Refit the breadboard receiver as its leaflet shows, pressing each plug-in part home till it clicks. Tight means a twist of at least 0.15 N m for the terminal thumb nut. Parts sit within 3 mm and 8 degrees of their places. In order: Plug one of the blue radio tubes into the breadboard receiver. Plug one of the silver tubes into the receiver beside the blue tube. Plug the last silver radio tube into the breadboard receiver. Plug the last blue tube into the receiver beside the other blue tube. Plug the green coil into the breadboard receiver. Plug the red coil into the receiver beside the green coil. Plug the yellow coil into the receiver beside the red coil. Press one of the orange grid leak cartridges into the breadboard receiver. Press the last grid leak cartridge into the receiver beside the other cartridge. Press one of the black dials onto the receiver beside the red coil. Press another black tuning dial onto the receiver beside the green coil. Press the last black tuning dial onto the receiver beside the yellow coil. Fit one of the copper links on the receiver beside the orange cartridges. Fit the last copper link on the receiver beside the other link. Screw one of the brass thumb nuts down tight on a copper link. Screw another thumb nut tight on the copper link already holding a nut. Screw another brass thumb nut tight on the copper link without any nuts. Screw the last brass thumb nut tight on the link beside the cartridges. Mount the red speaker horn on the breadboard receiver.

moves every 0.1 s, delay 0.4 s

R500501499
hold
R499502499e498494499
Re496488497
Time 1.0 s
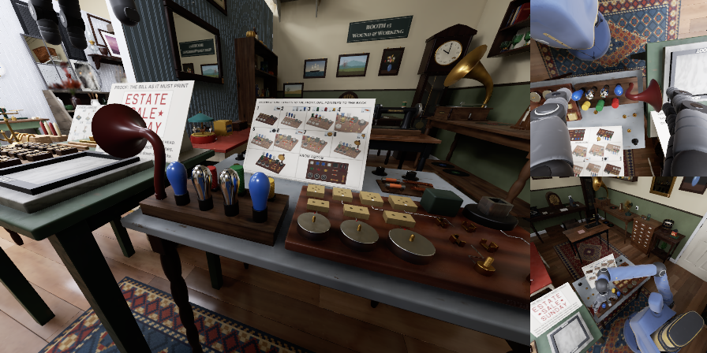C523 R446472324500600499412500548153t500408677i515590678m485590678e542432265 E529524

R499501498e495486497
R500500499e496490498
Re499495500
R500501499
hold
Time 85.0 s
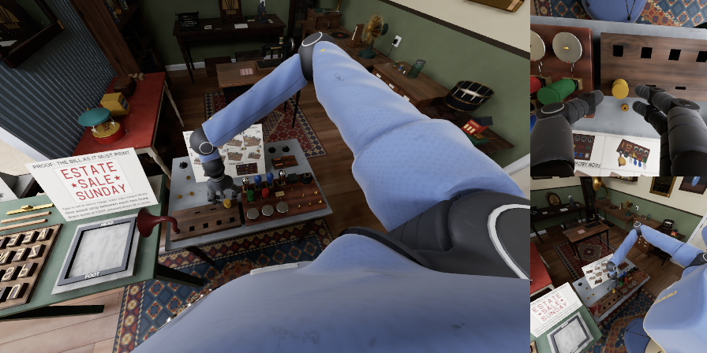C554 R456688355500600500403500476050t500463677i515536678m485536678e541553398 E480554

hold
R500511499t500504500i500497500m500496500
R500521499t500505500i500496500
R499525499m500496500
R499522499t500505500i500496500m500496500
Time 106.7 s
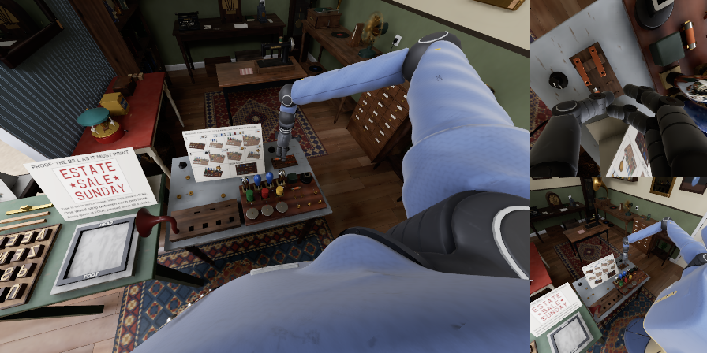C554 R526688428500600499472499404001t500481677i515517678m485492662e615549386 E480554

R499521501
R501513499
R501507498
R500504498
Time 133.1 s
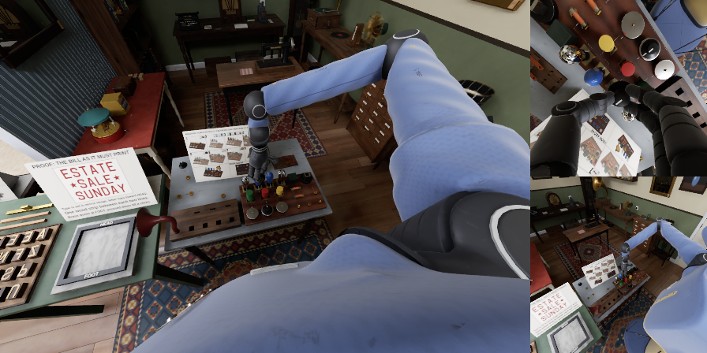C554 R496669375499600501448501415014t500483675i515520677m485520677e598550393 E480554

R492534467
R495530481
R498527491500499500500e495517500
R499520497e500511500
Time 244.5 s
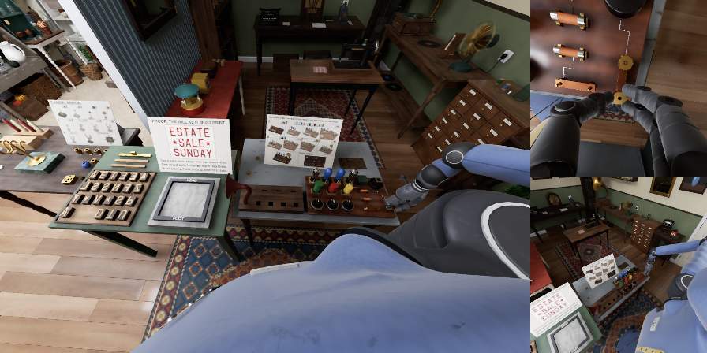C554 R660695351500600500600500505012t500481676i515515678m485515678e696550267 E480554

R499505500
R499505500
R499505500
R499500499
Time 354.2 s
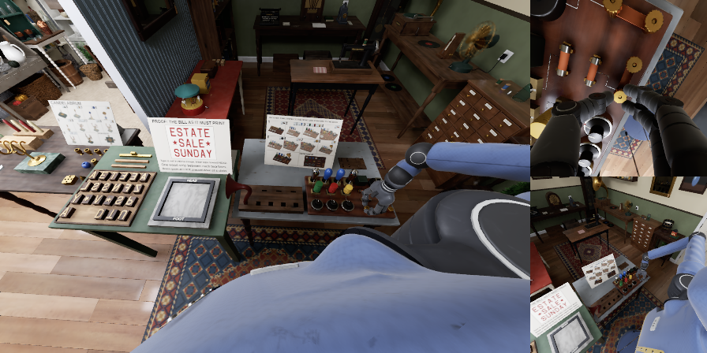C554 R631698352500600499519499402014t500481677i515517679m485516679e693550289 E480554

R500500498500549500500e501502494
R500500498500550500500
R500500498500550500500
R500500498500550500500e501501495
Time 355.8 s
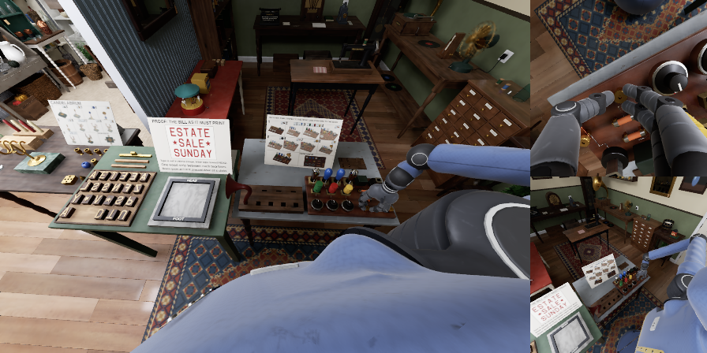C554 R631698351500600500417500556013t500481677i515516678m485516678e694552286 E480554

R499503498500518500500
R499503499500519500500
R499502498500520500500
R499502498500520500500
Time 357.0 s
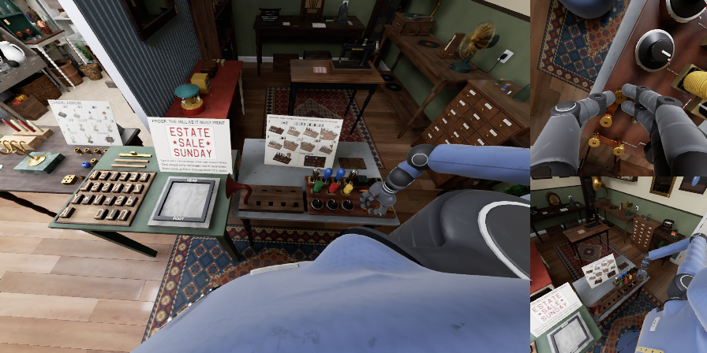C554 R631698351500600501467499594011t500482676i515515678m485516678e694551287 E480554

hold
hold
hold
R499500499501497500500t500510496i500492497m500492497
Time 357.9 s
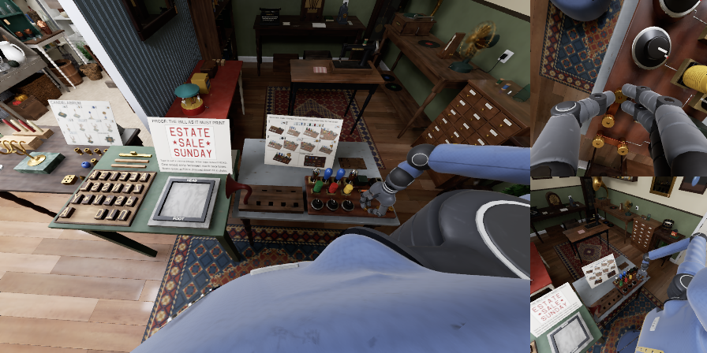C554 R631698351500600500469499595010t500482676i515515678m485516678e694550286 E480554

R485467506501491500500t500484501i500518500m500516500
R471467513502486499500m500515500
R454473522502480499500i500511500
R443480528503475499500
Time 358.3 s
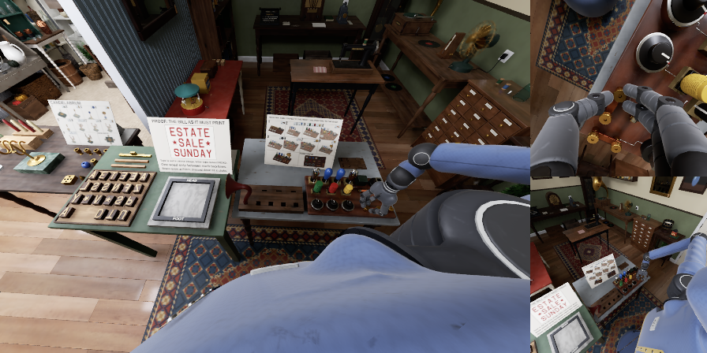C554 R631695351500600501459499591016t500479676i515517679m485518678e694550284 E480554

R437485531503472498500
R436488529503471498500
R435488527504470498500
R436488524504468497500
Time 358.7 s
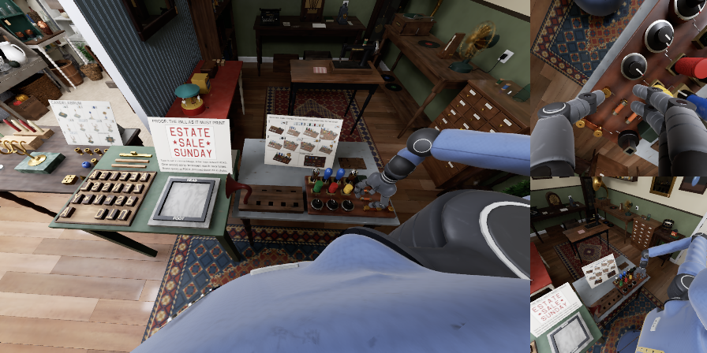C554 R620682357500600504442497581047t500464677i515534678m485534678e693550289 E480554

R435487523505467496500e465499567
R434487522505466496500e459496566
R434486521504466496500e455494563
R434486517504466495500
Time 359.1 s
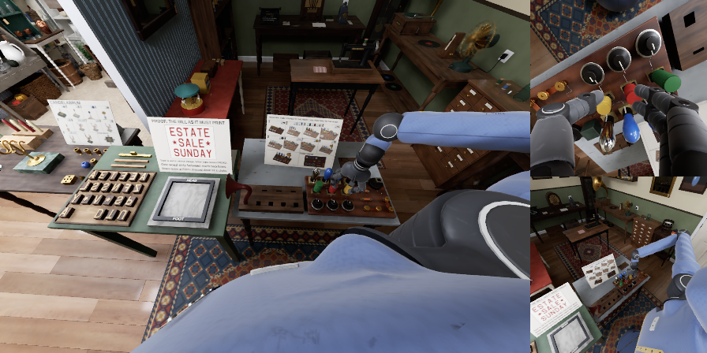C554 R593676368500600508413496550050t500463677i515535678m485535678e684552317 E480554

R435485514504467494500
R435484510504467494500
R437484507504468494500
R438484503504469493500e439490546
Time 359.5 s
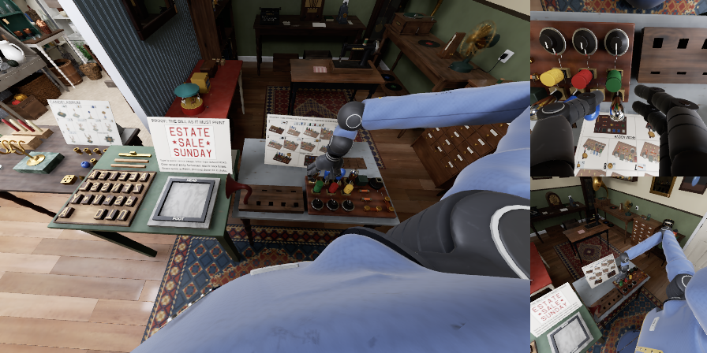C554 R566670378500599515400500502050t500463677i515535678m485535678e665550347 E480554

R438483499504471493500e435487543
R438482495504471493500e433485538
R440483489504472493500e431485533
R443484484504474493500e430486528
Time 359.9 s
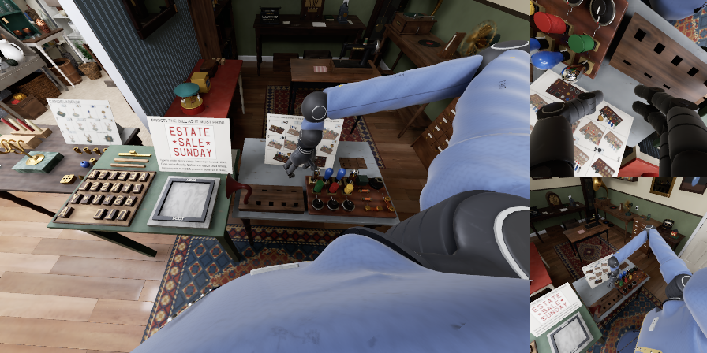C554 R539663383500598521411509455050t500463677i515535678m485535678e641548371 E480554

R446484479503475492500e428485524
R450486474503477493500e427482518
R453488470503479494500e427476513
R459491467502482494500e427474507
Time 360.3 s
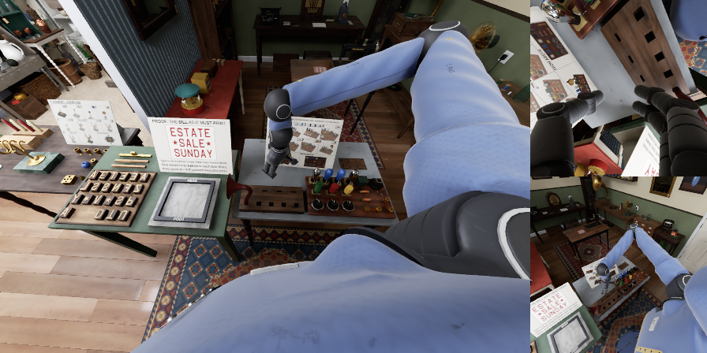C554 R513657381500596526440521423050t500463677i515535678m485535678e610543388 E480554

R464493464502484494500e428474503
R471497466501486495500e438475498
R479500471501489496500e448473495
R488506480500494498500e464476493
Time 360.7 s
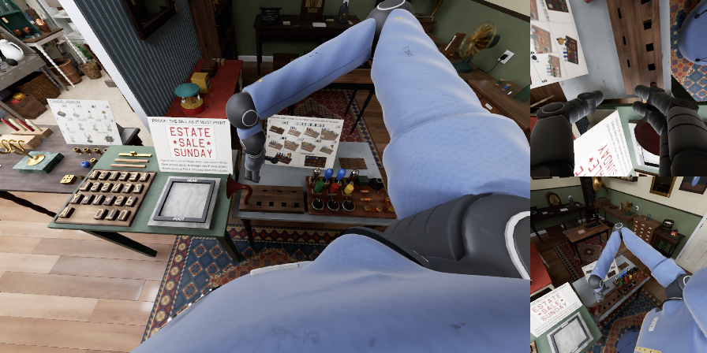C554 R492650371500595531472530409050t500463677i515535678m485535678e577534397 E480554

R494512489500497499500e476481494
R498515495e487488496
R499512498e495492498
R500508498e499492498
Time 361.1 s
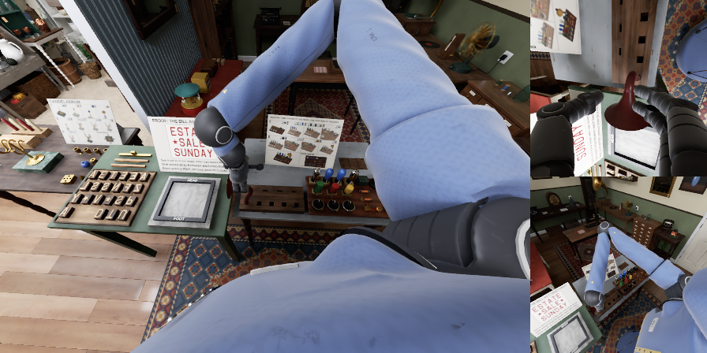C554 R480649358501594534494534406050t500463677i515535678m485535678e548523396 E480554

R500504499e499490497
R499502499e501491498
hold
R499501498
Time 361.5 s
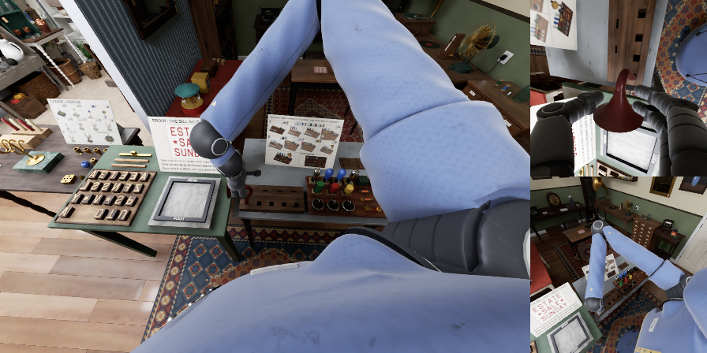C554 R479654355501594534497534406050t500463677i515535678m485535678e537517394 E480554

hold
hold
R499508500t500505500i500495500m500495500
R498515502
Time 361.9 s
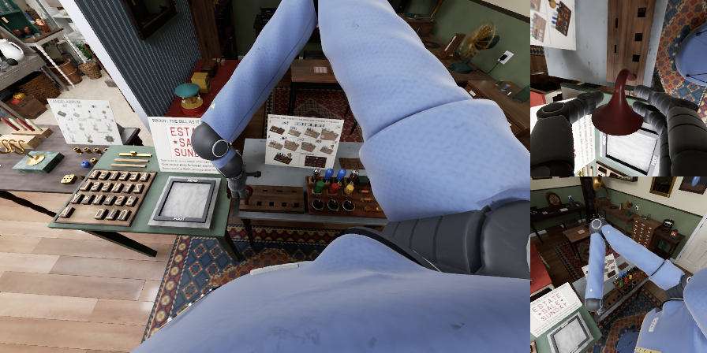C554 R479655355501594534497534406050t500463677i515535678m485535678e535514393 E480554

R499519504t500506500i500495500m500495500
R499517504500501500500t500506500i500495500m500495500
R500514503t500505500i500495500m500495500
R500509502t500506500i500495500m500495500
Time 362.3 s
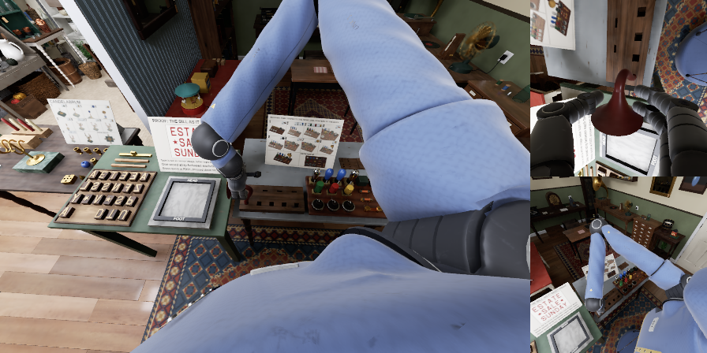C554 R479656355501594534497534406048t500464677i515535678m485535678e535515393 E480554

R500505500t500505500i500495500m500495500
Rt500505500i500495500m500495500
Rt500505500i500495500m500495500
Rt500501500i500495500m500499500
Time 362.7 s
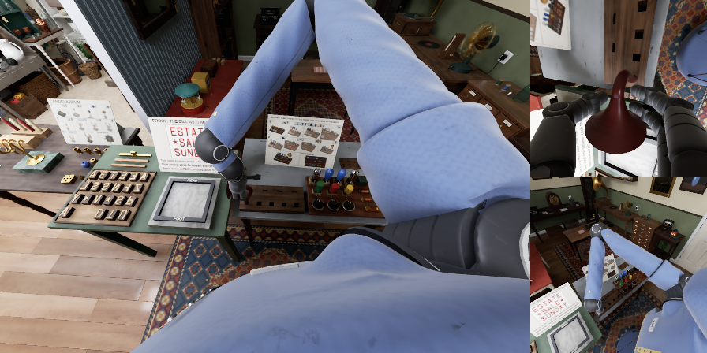C554 R479663357501594533496533406034t500472677i515528678m485528678e536522395 E480554

Ri500495500
Rt500507497i500496498m500494498
Rt500521492i500487495m500484495
Rt500532484i500479490m500475490
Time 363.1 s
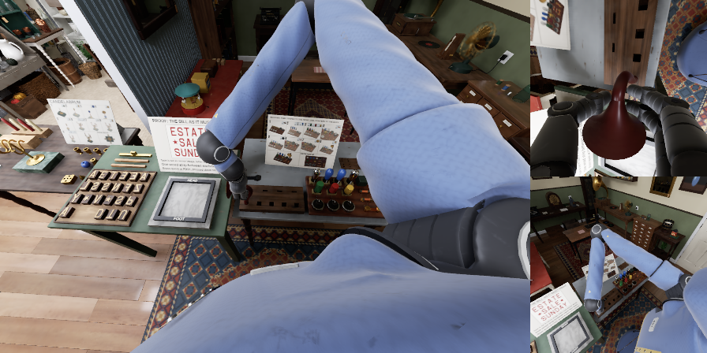C554 R479664358501594534496534406024t500477677i515523678m485524678e536523395 E480554

Rt500534482i500475489m500473488
Rt500533483m500473488
R499498498
R499489498
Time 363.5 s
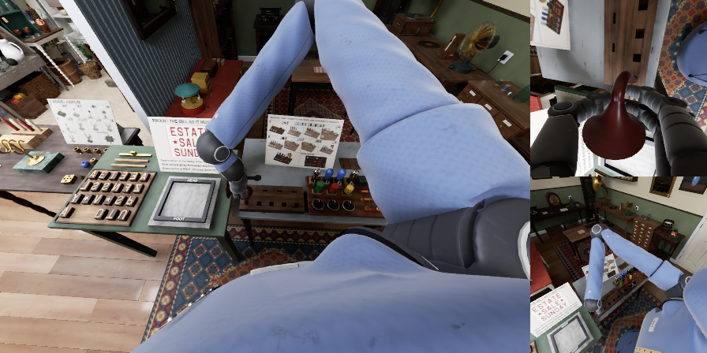C554 R479664358501594533496534406021t500478676i515520678m485522678e536523395 E480554

R499479499e507479496
R500478501
R502482506
R507486520500498500500
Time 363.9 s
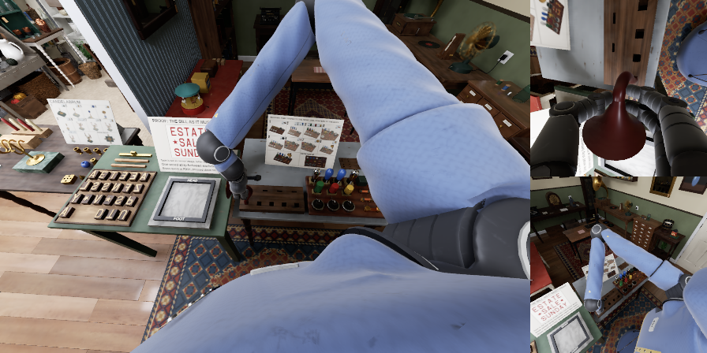C554 R479664358501594533496533406019t500480676i515520678m485522678e536523395 E480554

R514487535499496499500
R523485542499493499500e573489499
R529482543499491500500e582488494
R535480539498490500500e585489488
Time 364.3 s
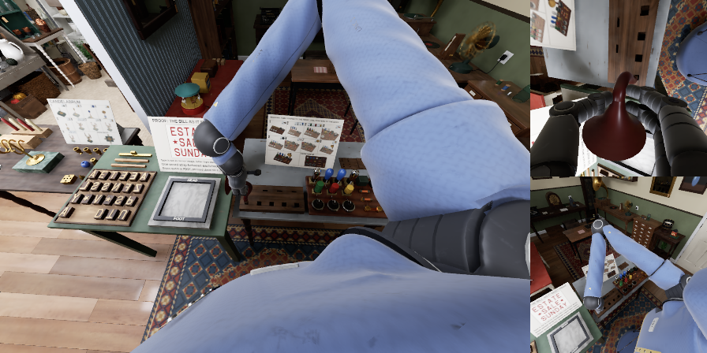C554 R479656359501594534496534406019t500480676i515520678m485522678e539515394 E480554

R538479535498490499500
R541479531498489499500
R544479527498488499500e585498474
R548480524498487499500e583501469
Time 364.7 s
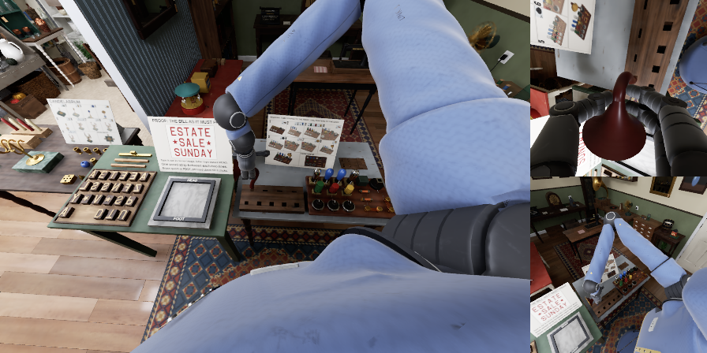C554 R488650376499595532505532405019t500480676i515520678m485522678e567510393 E480554

R549480520499487500500e580504464
R551481517499487500500e580507459
R552482514499486499500e574511457
R552483511498486499500e570516455
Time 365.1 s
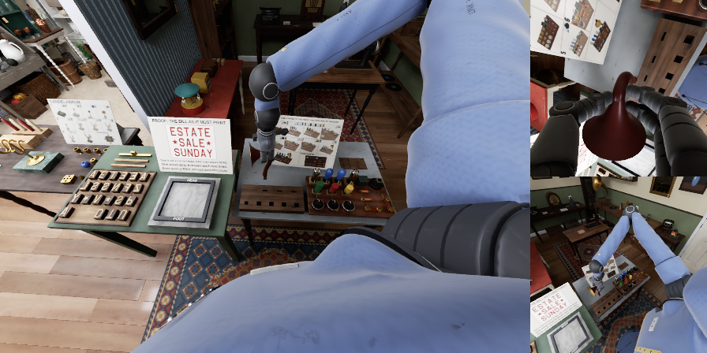C554 R505641390495596528521528406019t500480676i515520678m485522678e601508386 E480554

R552485508498486500500e565519452
R554486507499486500500e562522449
R555486505499485500500
R555487502499485500500
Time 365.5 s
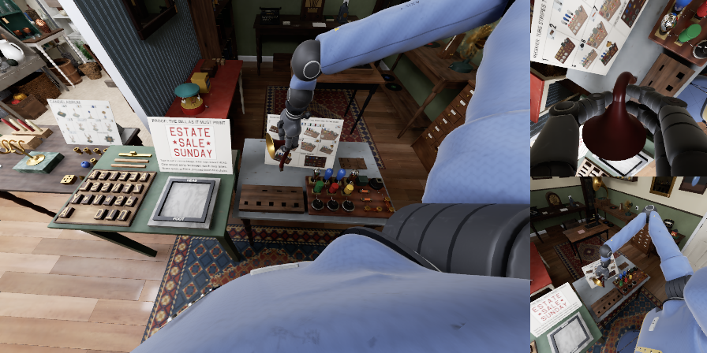C554 R526633399490596525540527412019t500480676i515520678m485522678e634510370 E480554

R556489500500485500500
R555491499500485500500
R556492498500485500500
R556493497500486500500t500531484i500474489m500472488
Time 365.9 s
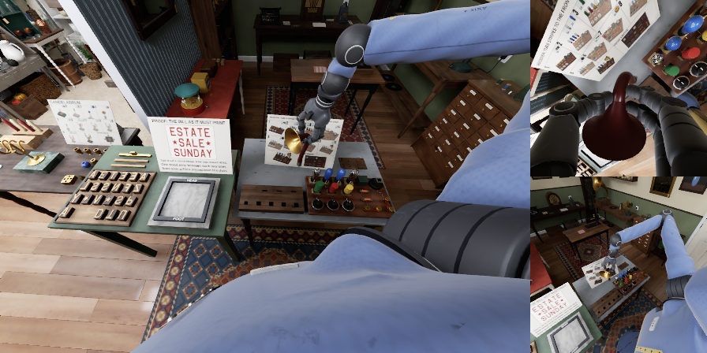C554 R549626403485597520557525422019t500480676i515520678m485522678e660520349 E480554

R553495495500486500500
R537497495500490499500
R520499497500495499500
R510499498500497499500
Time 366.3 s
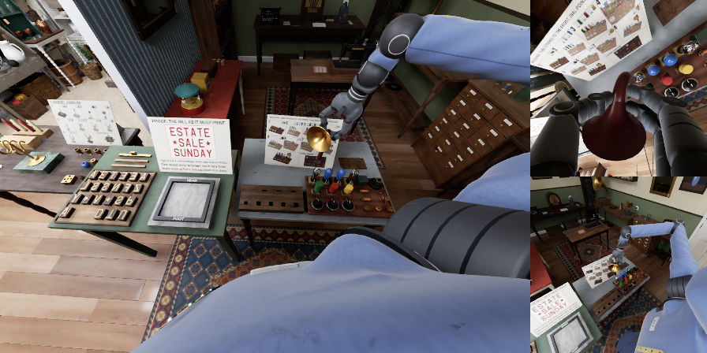C554 R573622403479597516573526437019t500480676i515520678m485522678e678537328 E480554

R509499498500498499500
R510499498500498499500
R511499498500497499500
R511499497500497500500
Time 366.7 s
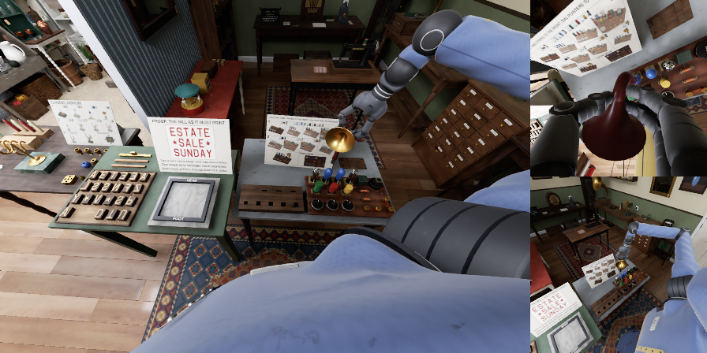C554 R589621402476596513581527448019t500480676i515520678m485522678e684548315 E480554

R511499497500497500500
R510499497
R510499498500498500500
R513499497500496500500
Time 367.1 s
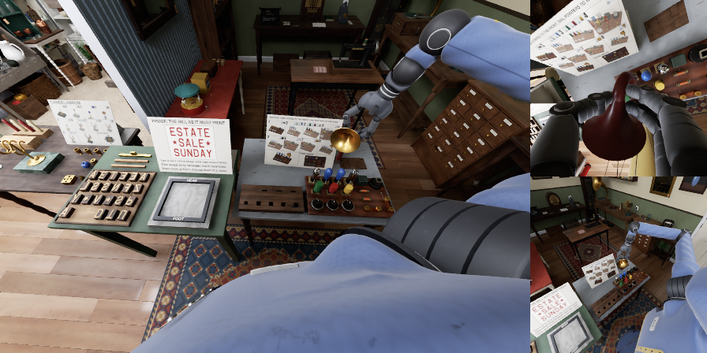C554 R594621402476597512583526452019t500480676i515520678m485522678e686550313 E480554

R519499496500495500500
R524500494500494500500
R528500494500494501500
R530500494500493501500e508491477
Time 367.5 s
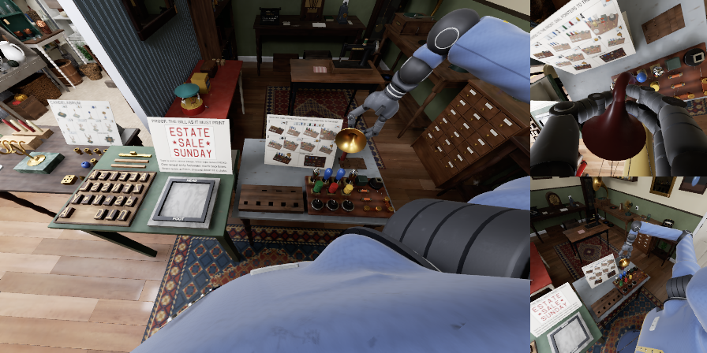C554 R599621401476596511585526454019t500480676i515520678m485522678e687552309 E480554

R538502492501491501500e508490474
R550505490501488501500e509491469
R557508487501487502500e508494468
R556510486501488502500e508496472
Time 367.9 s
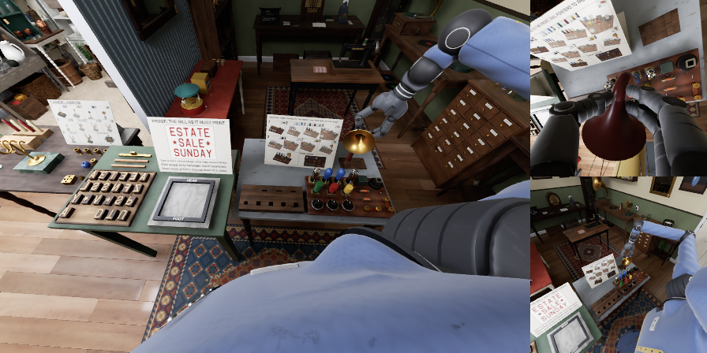C554 R607621400474596509588527461019t500480676i515520678m485522678e689551304 E480554

R555513487501489501500e506494476
R552517487501490501500e505496481
R547522487501490501500e503498486
R541525488502491501500
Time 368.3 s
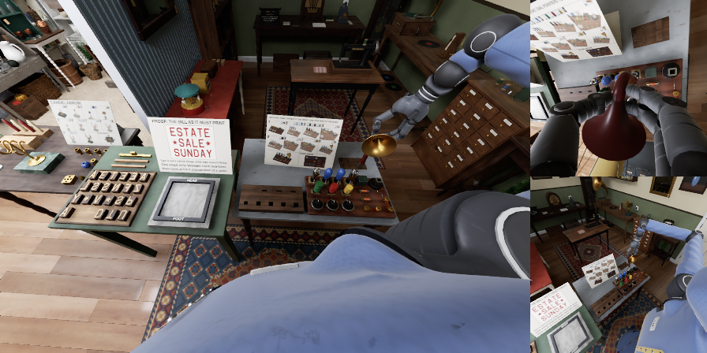C554 R626623397470595505592530475019t500480676i515520678m485522678e692548292 E480554

R527529491501494500500
R514528494501497500500e500491499
R504521497e499489502
R500514498e498492505
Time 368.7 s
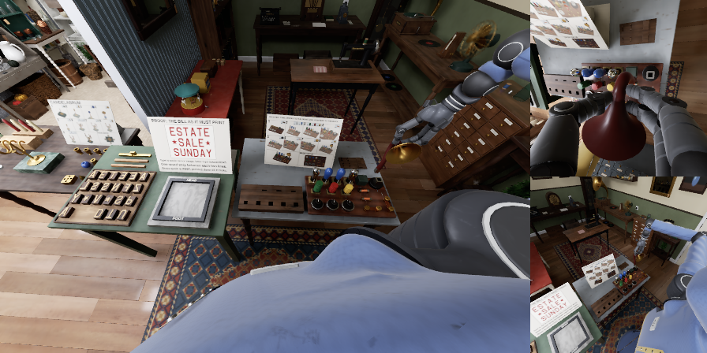C554 R648630392467594502594533490019t500480676i515520678m485522678e694546283 E480554

R498506499e498495505
R499502499e499492503
Re499494502
R500500498
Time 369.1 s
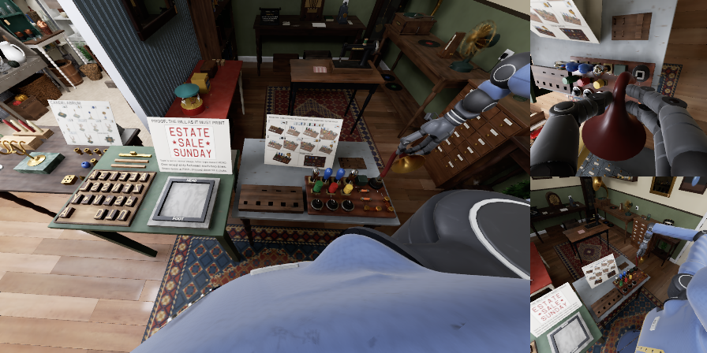C554 R656642390466594500594534497019t500480676i515520678m485522678e694542281 E480554

hold
hold
R499500499500499500500
hold
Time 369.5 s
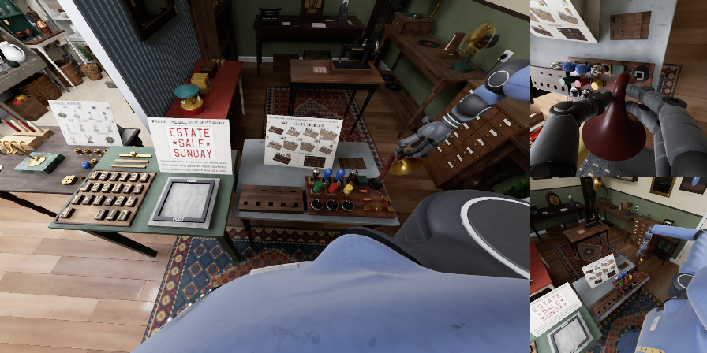C554 R656645390466594501594534496019t500480676i515520678m485522678e694540282 E480554

R500500499501499500500e499496503
R502501500501498499500e499493505
R503502501501497498500e498492508
R502502502502496498500
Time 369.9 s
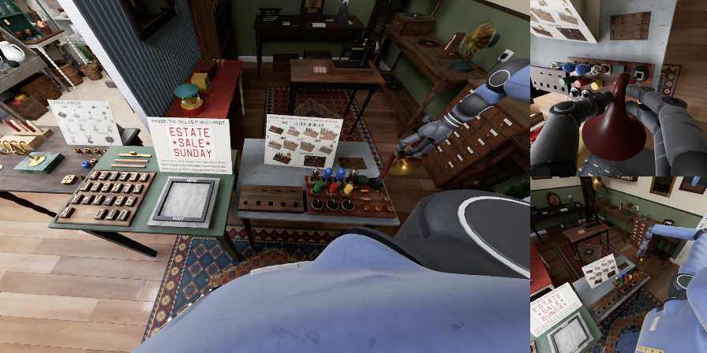C554 R656644390466594501594534497019t500480676i515520678m485522678e694540282 E480554

R502503500
R501503500
R500505498
R499505498
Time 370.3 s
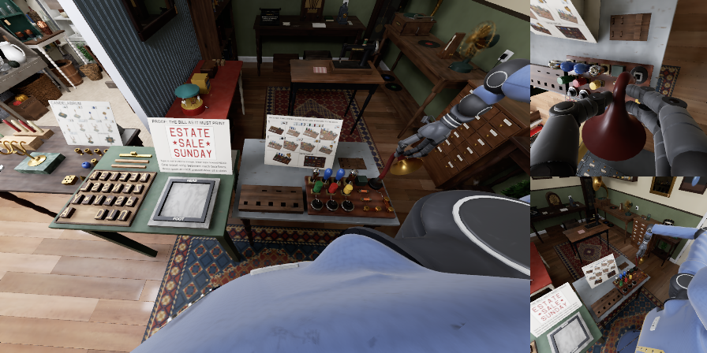C554 R657645391467594501594533500019t500480676i515520678m485522678e693538284 E480554

R499505498
R499508499
R500500499
R499499498t500532483i500475489m500474489
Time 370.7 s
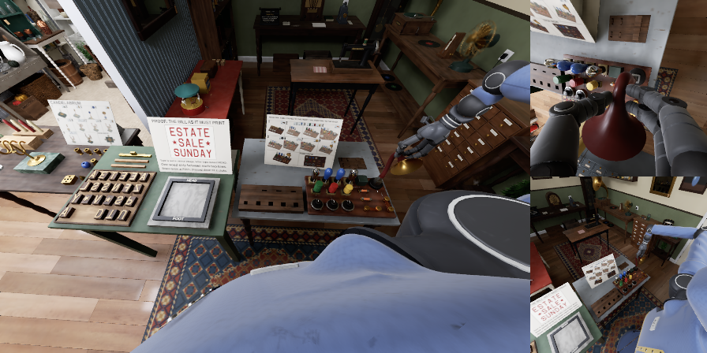C554 R658647391468595501595532503019t500480676i515520677m485522678e693537284 E480554

hold
hold
R499500498
hold
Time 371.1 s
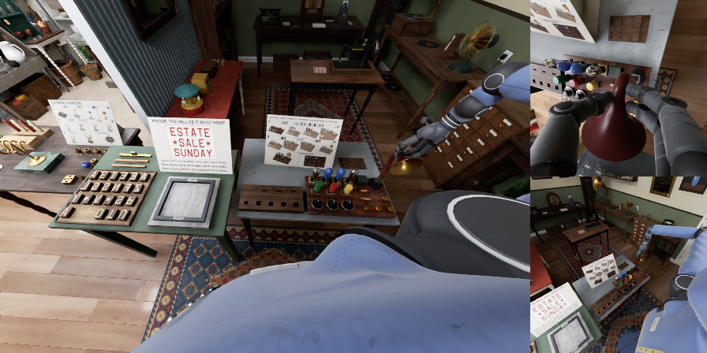C554 R658647392468595501595532503018t500480676i515520677m485522678e694537285 E480554

R499499499
R499497499
R498494498e499494502
R496492495e499490500
R494493493
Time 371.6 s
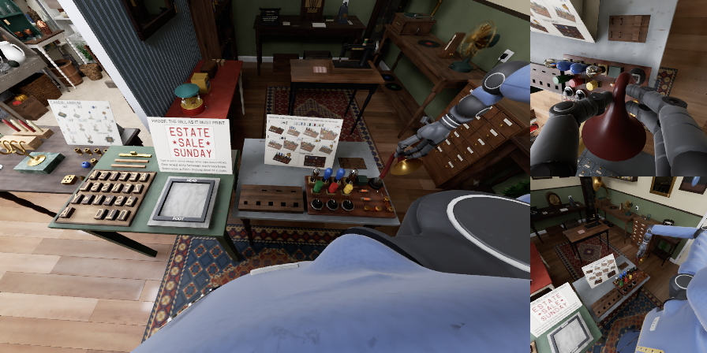C554 R658647391468595501595532503018t500480676i515520677m485522678e693537284 E480554

R496495495
R498497498
hold
hold
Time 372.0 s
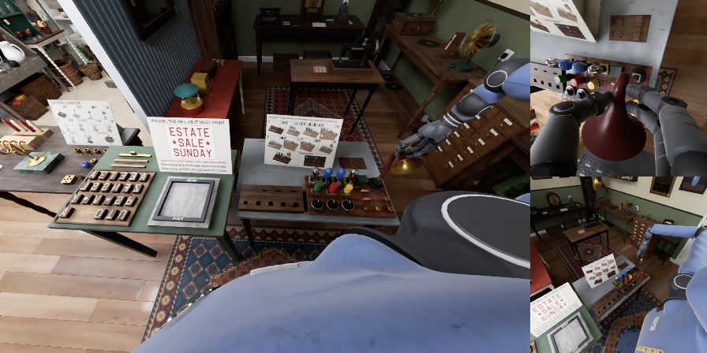C554 R657645390468595501595532502018t500480676i515520677m485522678e693534283 E480554

hold
hold
hold
R500500499
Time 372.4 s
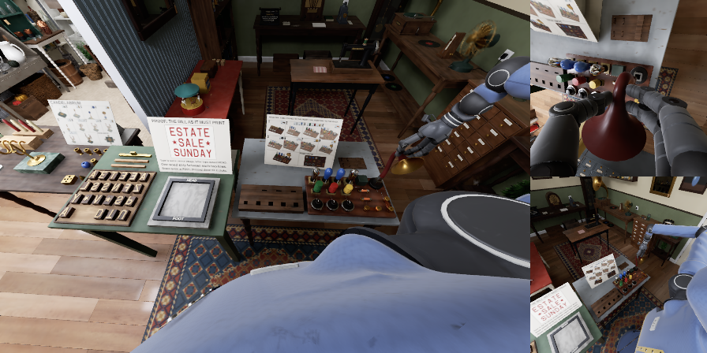C554 R656644390468595501595532502018t500480676i515520677m485522678e693533283 E480554

R501501500
R502502501500500499500
R503502501
R503502501
R502503499
R500504499
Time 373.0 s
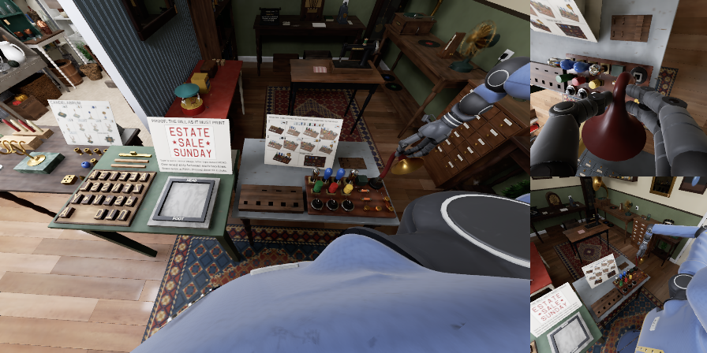C554 R657644390468595501595532503018t500480676i515520677m485522678e693534283 E480554

R499505498
R499505499
R500505498
R500505498
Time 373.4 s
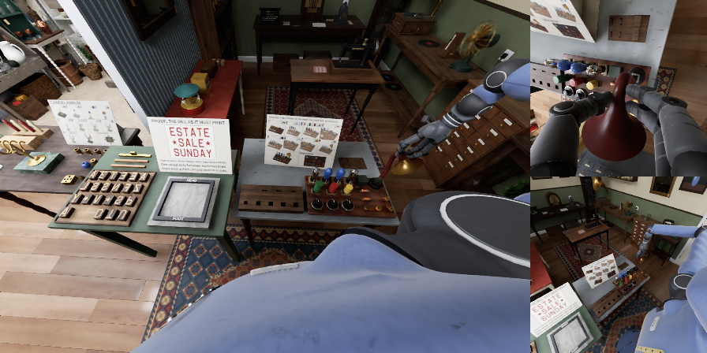C554 R658646391469595501595531502018t500480676i515520677m485522678e693534284 E480554

R499505498
R499505499
R499505499
R499505498
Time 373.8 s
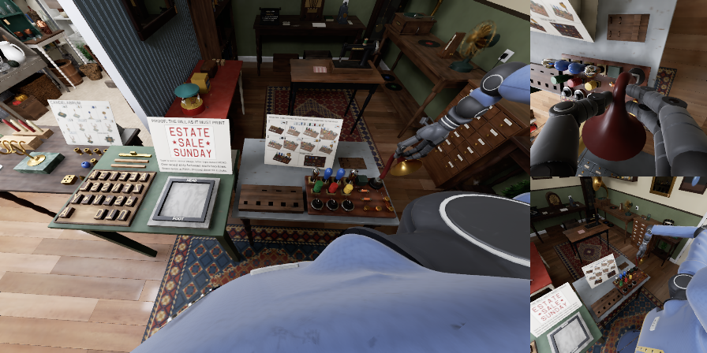C554 R658648391469595501595531502018t500480676i515520677m485522678e693534285 E480554

R499505498
R499505498
R500505499
R500506499
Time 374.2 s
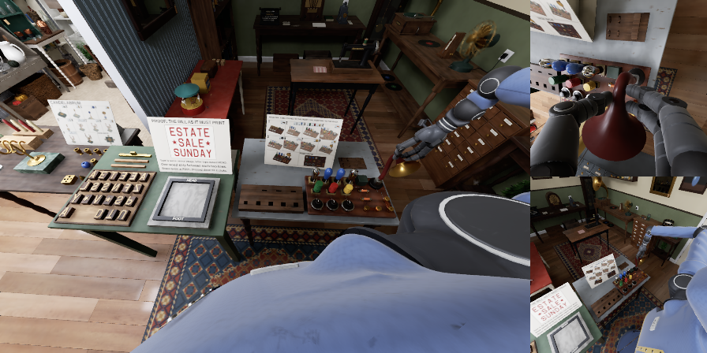C554 R658651391469595501595531502018t500480676i515520677m485522678e693534285 E480554

R499506499
R499505498
R499507498
R500500499
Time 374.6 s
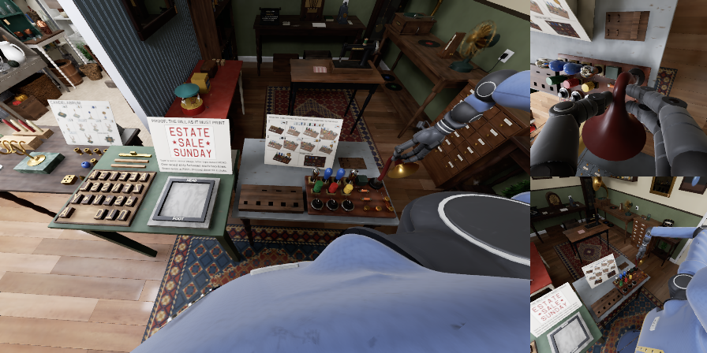C554 R658653391469595501595531503018t500480676i515520677m485522678e693534286 E480554

hold
R499500499
hold
hold
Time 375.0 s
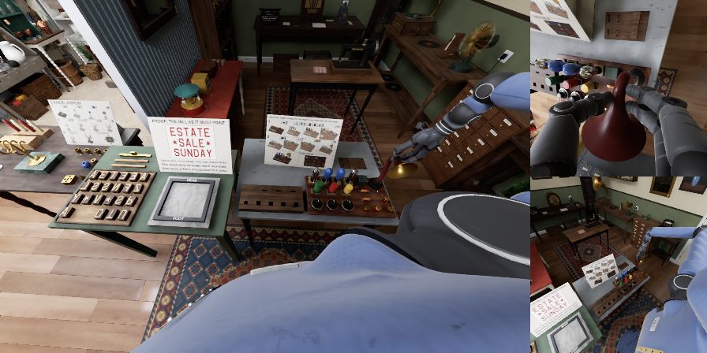C554 R658654392469595501595531503018t500480676i515520677m485522678e693535287 E480554

hold
R499499498t500527487i500479492m500477491
Rt500512496i500491497m500490497
R500499498t500499500i500501500m500501500
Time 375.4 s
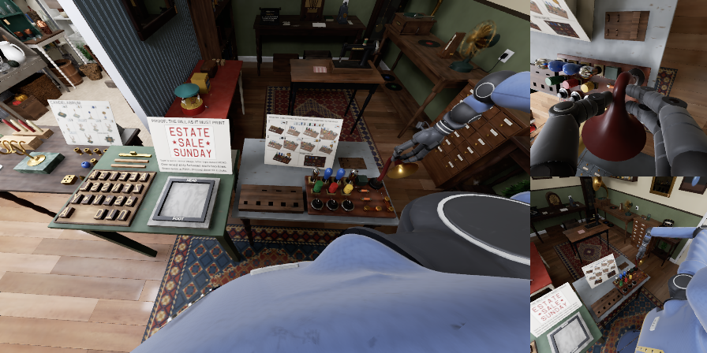C554 R658654391469595501595531502018t500480676i515520677m485522678e693534286 E480554

R500498498t500498500i500502500m500502500
Rt500497500i500503500m500503500
R500496499t500497500i500503500m500503500
R502487499t500488500i500510500m500510500
R505477498t500485500i500514500m500512500
R507469498t500487500
